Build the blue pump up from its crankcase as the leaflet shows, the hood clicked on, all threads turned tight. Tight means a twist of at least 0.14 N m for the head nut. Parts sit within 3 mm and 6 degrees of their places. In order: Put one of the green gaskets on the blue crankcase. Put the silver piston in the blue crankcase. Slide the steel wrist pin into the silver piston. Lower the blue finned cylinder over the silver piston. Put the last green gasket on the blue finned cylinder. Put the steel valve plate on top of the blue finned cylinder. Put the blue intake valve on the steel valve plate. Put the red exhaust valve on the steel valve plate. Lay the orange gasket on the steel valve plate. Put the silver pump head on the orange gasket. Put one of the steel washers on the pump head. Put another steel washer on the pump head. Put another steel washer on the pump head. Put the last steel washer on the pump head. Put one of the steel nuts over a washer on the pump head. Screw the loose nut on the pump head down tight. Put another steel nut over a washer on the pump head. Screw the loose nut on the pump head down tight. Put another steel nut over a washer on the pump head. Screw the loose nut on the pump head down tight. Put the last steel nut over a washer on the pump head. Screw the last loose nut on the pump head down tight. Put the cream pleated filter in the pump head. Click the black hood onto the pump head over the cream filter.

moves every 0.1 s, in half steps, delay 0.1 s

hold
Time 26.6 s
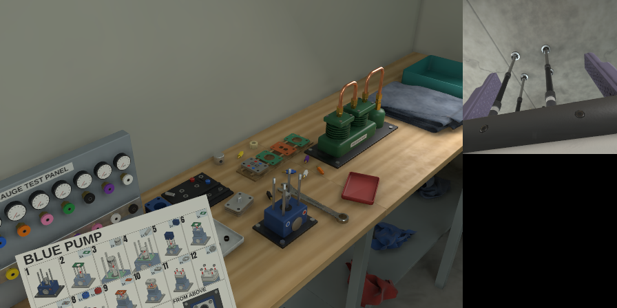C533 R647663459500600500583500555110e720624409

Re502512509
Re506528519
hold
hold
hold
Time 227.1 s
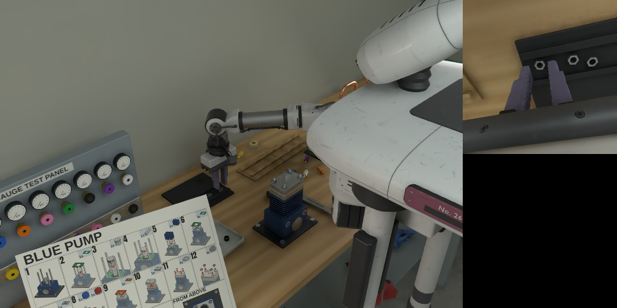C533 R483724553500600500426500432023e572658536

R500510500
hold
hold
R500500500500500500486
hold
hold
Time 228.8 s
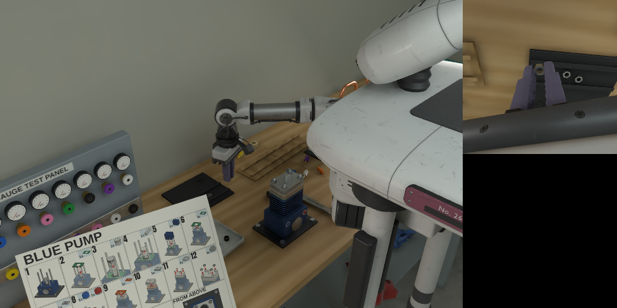C533 R491712546499600501457500410014e580654534

R556442461499430498500e555478482
R556440458499432498500e554482481
R556440458500432500500
R556442461500432500500
R556442461500430500500
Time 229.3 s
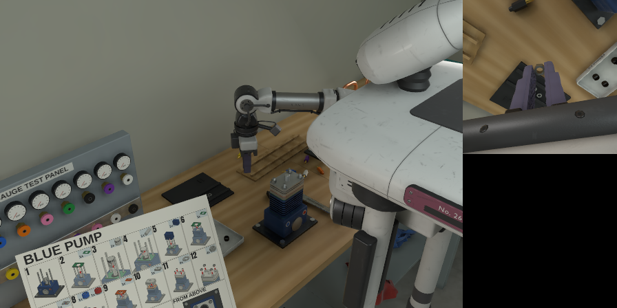C533 R506697536499600501517501401014e595648529

R556442461499430498500
R557442460499430498500e554466466
R559444459499432498500e556458461
R561448458500432500500e559452452
R562454455498432501500e559472452
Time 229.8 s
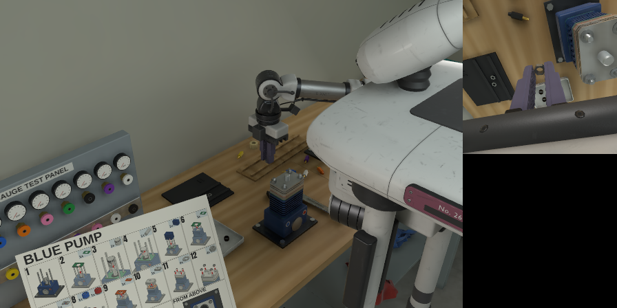C533 R520682526499600501570501428014e608642521

R567464452497430499500e564474444
R568476451499430498500e567478437
R565498453500434500500e563492438
R556518458500440500500e553526456
R535530473499458498500e534536479
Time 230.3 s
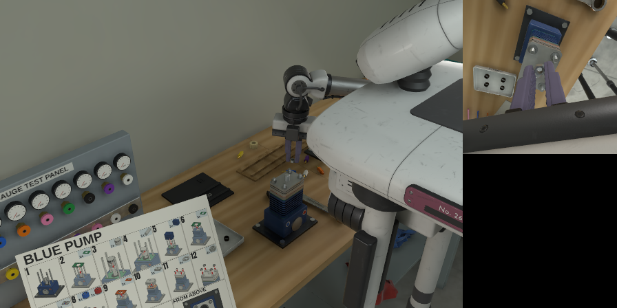C533 R537677514499600500598501480014e625636507

R516530488499474498500
R505520497
R502508499500496500500
hold
hold
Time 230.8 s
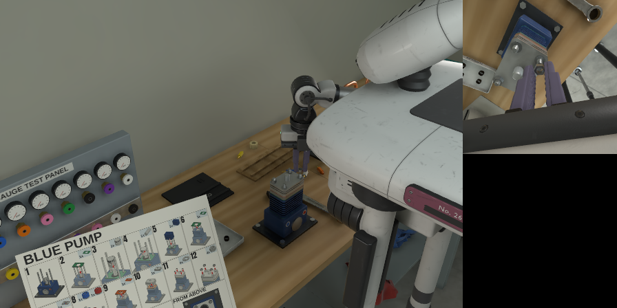C533 R540682511500600500600500497014e629642504

hold
R501504502
R501508502
R501512502500498500500
R500512500
R500512500
R500512500
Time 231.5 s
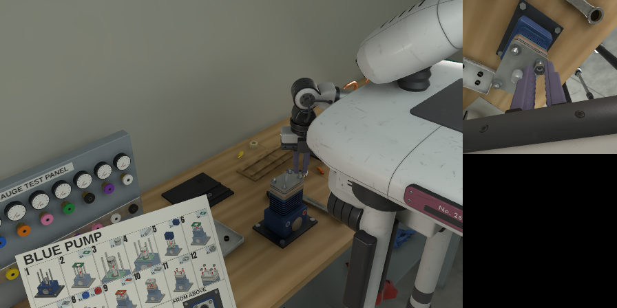C533 R540684512499600500600501497014e629644504

R500512500
R500512500
hold
hold
R502504499499544498500
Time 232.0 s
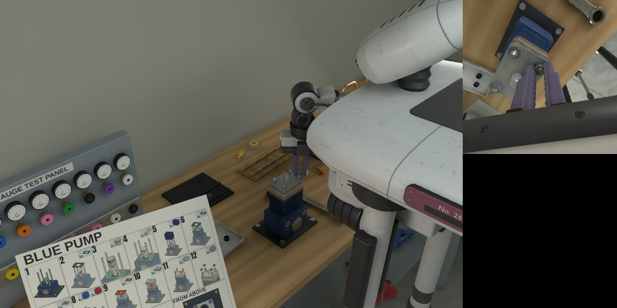C533 R540686512499600500600501497012e630645504

R502504499497590499500
R502504499497616499500e505440471
R502504499499618498500
R502504499499618498500
R502504499499618498500e498454478
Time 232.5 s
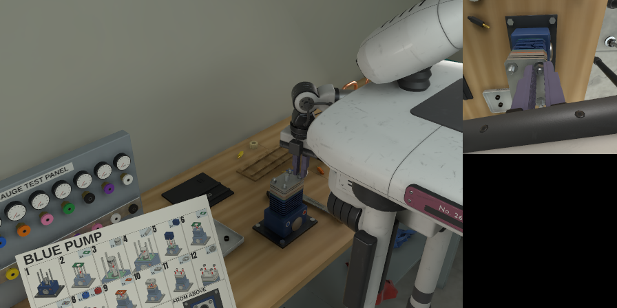C533 R540686512499600499575500434012e631634499

R502504499499618498500e498478489
R502504499497620499500e501498497
R502504499497620499500e497504502
R502504499497618499500e499496498
R502504499499618498500e498500501
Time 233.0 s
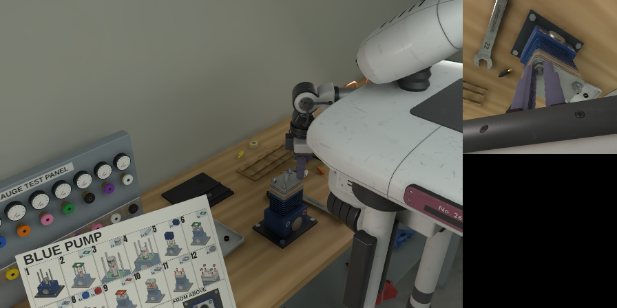C533 R540686512499600500483500401012e630629496

R502504499499620498500e499496498
R502504499497620499500e497500499
R502504499497618499500e499510506
R502504499497618499500e499504503
R502504499497618499500e498502501
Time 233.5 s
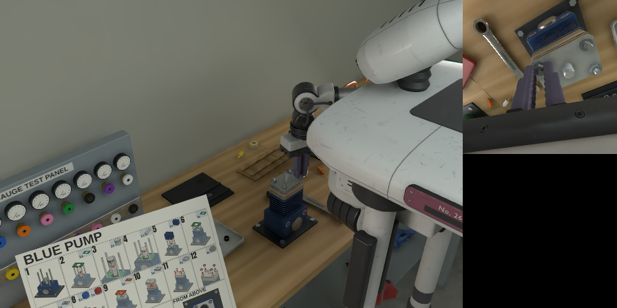C533 R540686512499600500407499463012e630629496

R502504499497620499500e499498498
R503504501498620497500e497494499
R502504499498620497500e499498503
R502504499499610498510e498490497
R502504499499572498506
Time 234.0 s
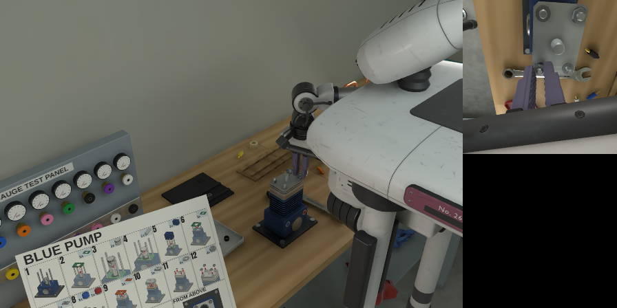C533 R540686512499600500420500560012e630628496

R503504501499532498500
hold
R500498500500494500500
R500498500500452500500
R500500500501406502500
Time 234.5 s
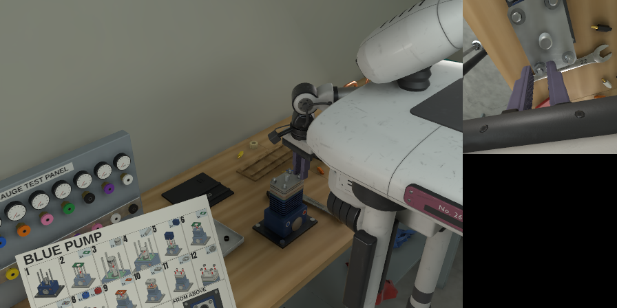C533 R541687512500600500442500581018e630626496

R498502501501380502500e502572534
R500500500500376500500
R499500498500374500500
R500500500501374502500e494542518
R500500500501374502500e496528512
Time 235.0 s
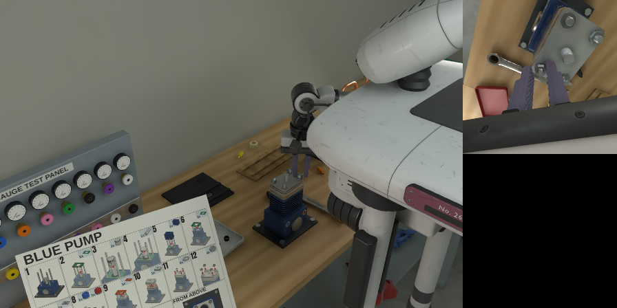C533 R540687512500600499400500500018e630641503

R500500500503376501500e497502502
R500500500503376501500e499494498
R500500500501374502500e501496497
R500500500500374500500e502496499
R500502500500374500500e499504503
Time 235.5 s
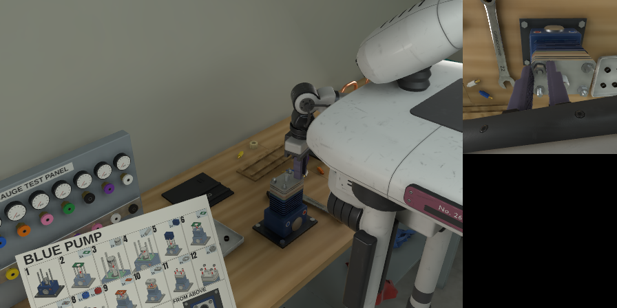C533 R540687512499600500454499411018e630644504

R500500500501374502500e499498498
R500500500501374502500e503508501
R500500500501376502500e500502500
R500500500500376500500e499502503
R500500500500374500500e498496501
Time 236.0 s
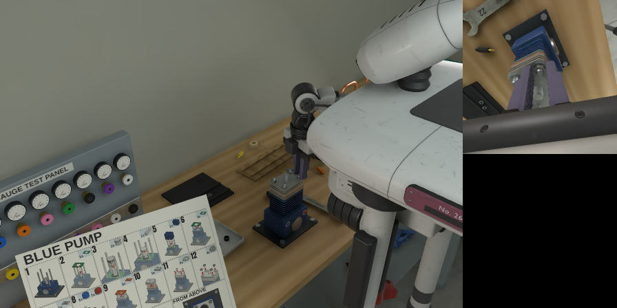C533 R540687512499600499557500418018e630645504

R500500500503374501500e501494497
R500500500501374502500e501494497
R500500500501374502500e500502500
R500500500500374500500e503500501
R500500500501374502500e498510504
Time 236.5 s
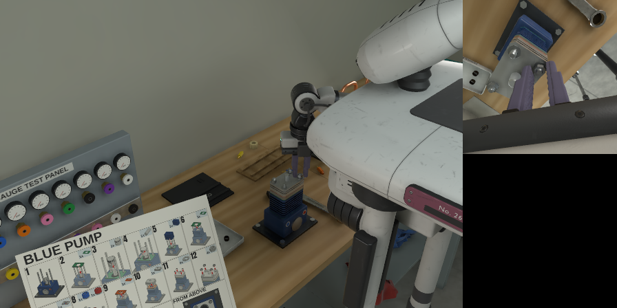C533 R540687512499600499599501513018e630644504

R500500500501376502500e498504501
R500500500501384502491e498510504
R500500500502424499500
R500500500500466500500
hold
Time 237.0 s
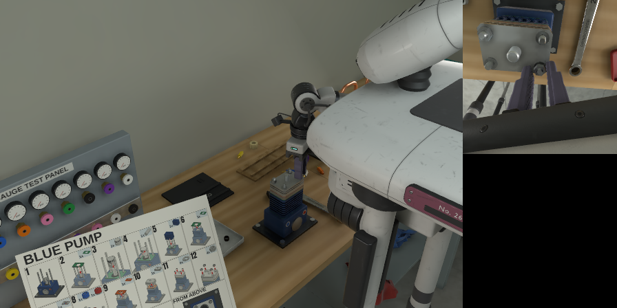C533 R540687512499600499545501589018e630646505

R500500500500500500500
hold
hold
R500500500500500500497
R500500500500500500497
R500500500500500500497
R500500500500500500497
R500500500500500500505
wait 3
R500500500500550500500
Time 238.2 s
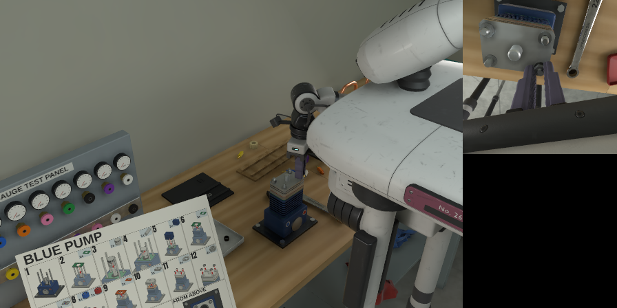C533 R540687512500600499543501590012e629647505

R500500500500598500500e507450477
R500500500499624498500
R500500500499624498500e506430468
R502500499499624498500
R502500499499626498500e501452476
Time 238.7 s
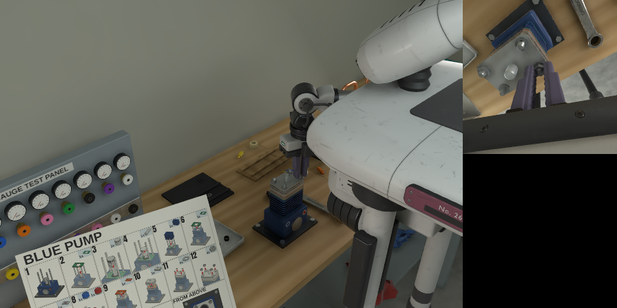C533 R540687512500600499596501527012e630635500

R503500501499626498500e499474487
R503500501497626499500e500494496
R502500499499626498500e499504503
R502500499499626498500e501496497
R502500499499624498500e499496498
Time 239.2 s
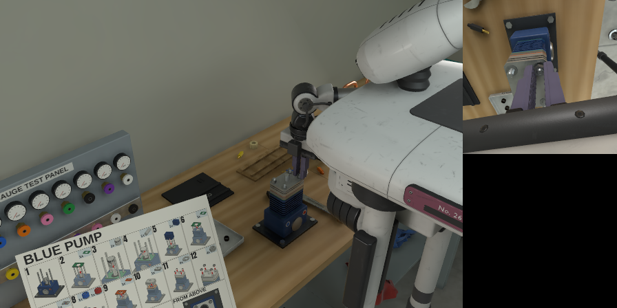C533 R540687512500600499568500427012e630629497

R503500501499624498500e500500500
R503500501499626498500e500500500
R502500499499626498500e503502501
R502500499499626498500e500508504
R502500499497624499500e501506502
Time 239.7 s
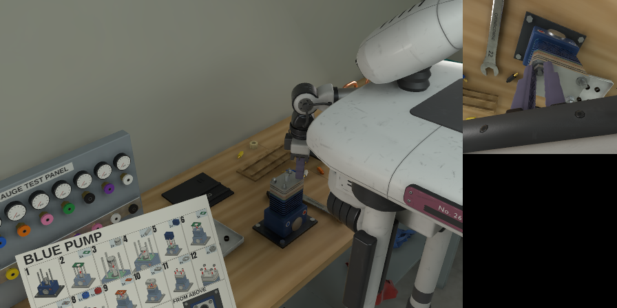C533 R540687512499600500467500406012e630628496

R502500499497626499500e500500500
R502500499497626499500e502500499
R502500499499626498500e499496498
R502500499499624498500e500498500
R502500499497624499500e499506503
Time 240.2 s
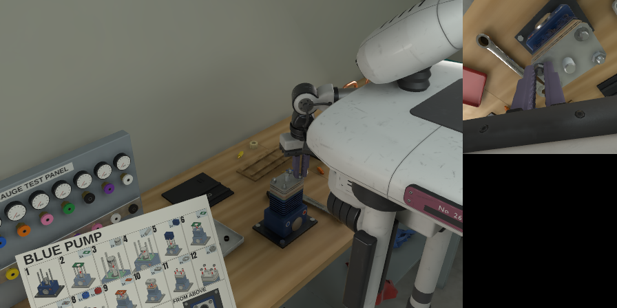C533 R540687512499600500401499486012e630629496

R502500499497626499500e499504503
R502500499497626499500e498502501
R502500499499618498510
R502500499499576498506
R502500499499532498500
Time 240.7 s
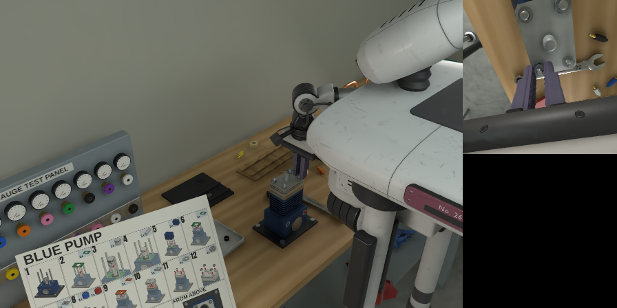C533 R540687512499600500438500579012e630627496

hold
R500500500500492500500
R500500500500452500500e503534517
R500500500500406500500
R498500501500380500500
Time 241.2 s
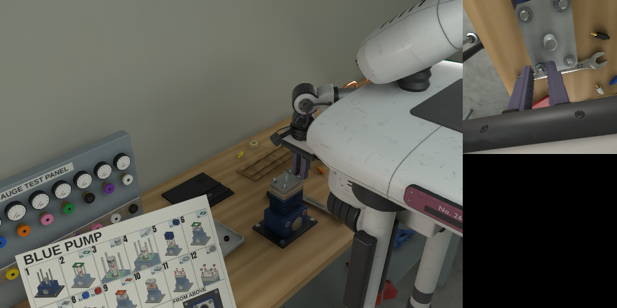C533 R541687511500600499428500569018e630627496

R498500501501374502500
R500500500501374502500
R500500500501374502500
R500500500503376501500e495530515
R500502500503376501500e497502502
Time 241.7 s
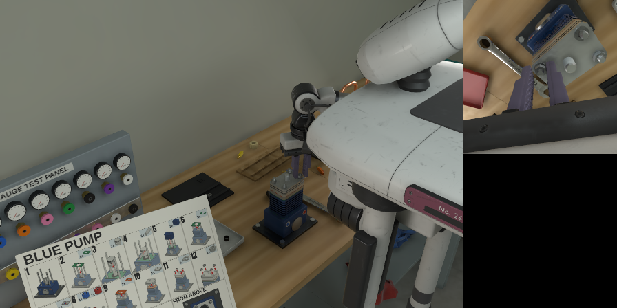C533 R540687512499600499405499468018e630644503

R500500500502374499500e499500503
R500500500500374500500e500498500
R500500500500374500500e499506503
R500500500501376502500e503502498
R499500498501374502500e502494496
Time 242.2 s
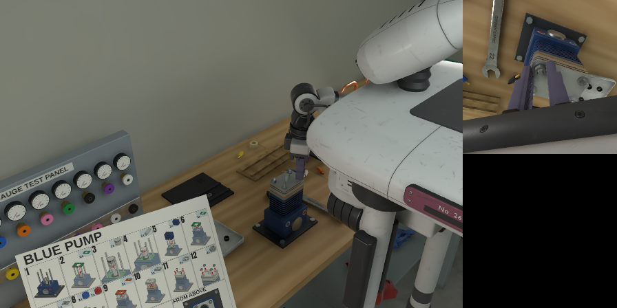C533 R541687512500600499485499401018e630645504

R500500500501374502500e501496497
R500500500500374500500e500496500
R500500500500376500500e499504503
R500500500500376500500e503500501
R500500500501374502500e502502499
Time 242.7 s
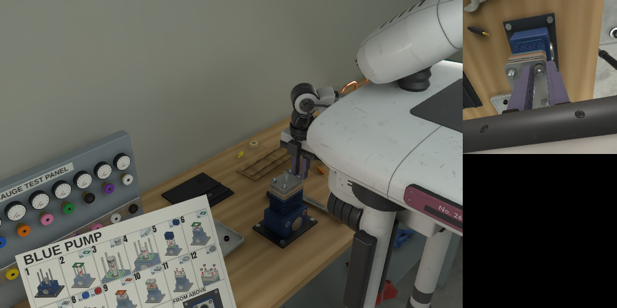C533 R540687512500600499580500440018e630644504

R500500500501374502500e503506501
R500500500501374502500e497498499
R500500500501374502500e500502500
R500500500503374501500e502500499
R500500500503374501500e495516508
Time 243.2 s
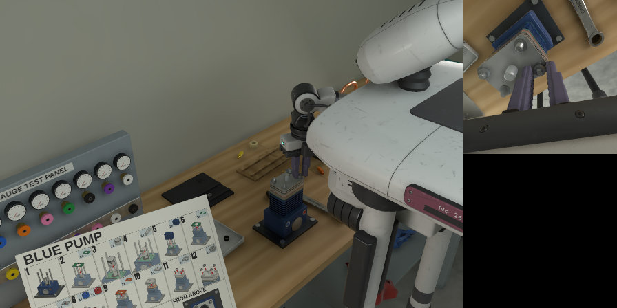C533 R540687512499600499590501544018e630645504

R500500500502384499491
R498500501500424500500
R498500501500468500500
R500500500
hold
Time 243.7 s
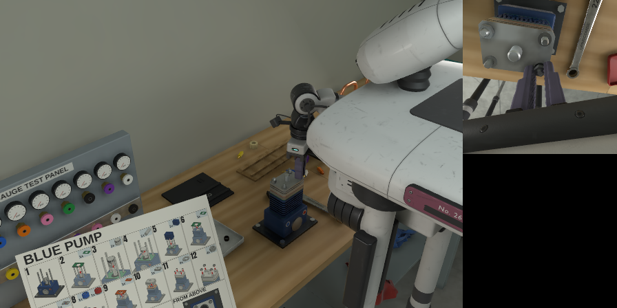C533 R540687512500600499543501590013e629650506

hold
R502500499500500500497
R500500500500500500497
R500500500500500500497
R500500500500500500505
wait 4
R502500499500548500500
R502500499497598499500
R502500499497624499500e511438472
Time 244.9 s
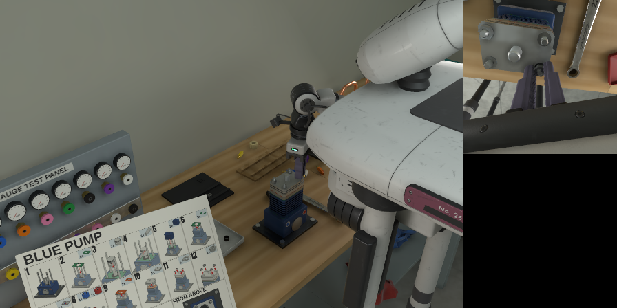C533 R540687512499600500552500586012e629649506

R502500499497626499500
R502500499499626498500e503428467
R502500499499626498500
R502500499499626498500e499446475
R502500499499624498500e498466485
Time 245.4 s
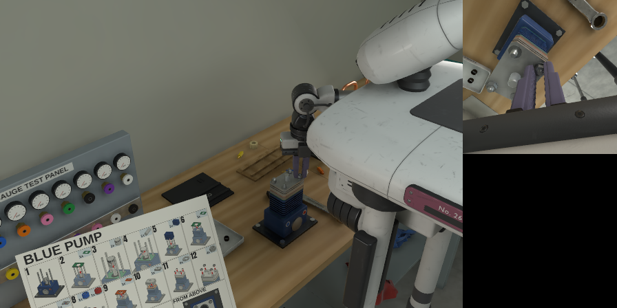C533 R540687512499600500600501494012e631633498

R502500499497624499500e497488495
R502500499497626499500e496494498
R502500499497626499500e497498499
R502500499499626498500e499504503
R502500499499626498500e500506504
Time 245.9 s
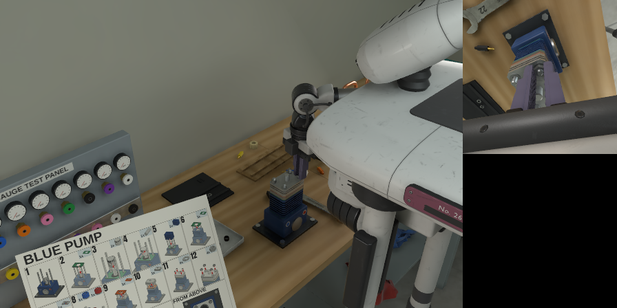C533 R540687512499600500541500409012e630629496

R502500499497626499500e497498499
R502500499497626499500e497498499
R502500499497626499500e499498498
R502500499499624498500e498498501
R502500499499624498500e499504503
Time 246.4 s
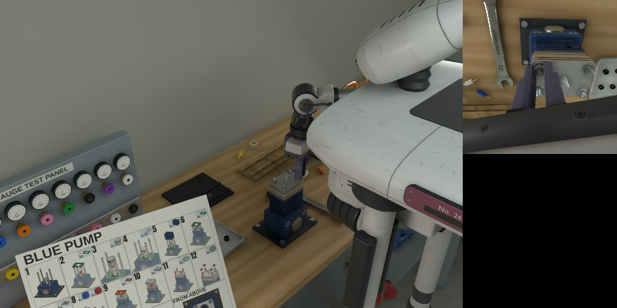C533 R540687512499600500438499422012e630629496

R502500499499626498500e496506505
R502500499497626499500e499498498
R502500499497626499500e499496498
R502500499497626499500e499496498
R502500499498624497500e501498502
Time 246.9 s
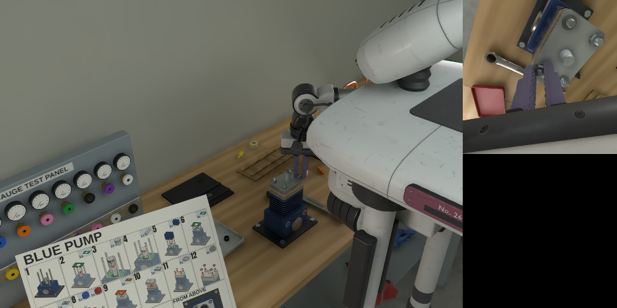C533 R540687512499600500402499519012e630629496

R502500499498616497510e497492499
R502500499499578498506
Re502498499
hold
R500500500500492500500
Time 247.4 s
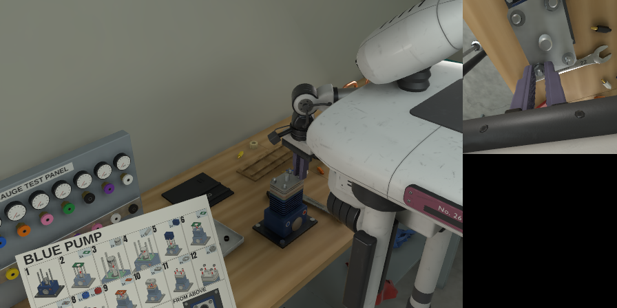C533 R540687511500600500444500583018e630627496

R500500500500452500500
R500500500500406500500
R498500501500380500500
R498500501501374502500e497570533
R498500501501374502500
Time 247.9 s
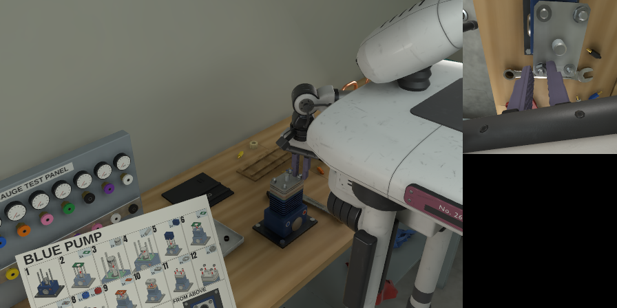C533 R540687512500600499409500543018e630635500

R500502500501374502500e498540515
R500500500503376501500e497516507
R502500499503376501500e499498498
R500500500501374502500e499496498
R500500500500374500500e499502503
